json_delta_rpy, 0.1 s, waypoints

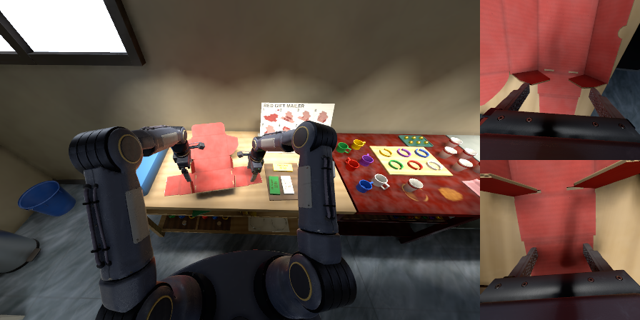R 573 -152 16, 0 17 -99, 100 1 0, 83. L 570 164 113, 1 0 -100, -100 -1 -1, 110. Base. Head -9 49. Camera 49 -11 743, 65 -10 -75, -15 -99 0

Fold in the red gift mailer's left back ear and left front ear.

{"right": {"position": {"x": -2.2, "y": 0.3, "z": -11.7}, "rotation": {"roll": 0.0, "pitch": 0.1, "yaw": 0.2}}, "left": {"position": {"x": -0.4, "y": 0.7, "z": 0.4}, "rotation": {"roll": -0.7, "pitch": 0.4, "yaw": 0.1}}, "base": {"forward": 0.0, "left": 0.4, "turn_left": 0.0}}
